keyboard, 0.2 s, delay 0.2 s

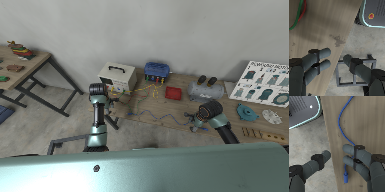R 307 651 192, 3 100 -1, 28 0 96, 20, tips 0 -19 145, 12 18 146, -12 18 146. L -243 651 305, -3 100 0, 6 0 -100, 21, tips 0 19 145, 12 -18 146, -12 -18 146. Base. Camera 721, 0 84 54, 100 0 0

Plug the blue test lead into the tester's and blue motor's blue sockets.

B -6 -41 0.1
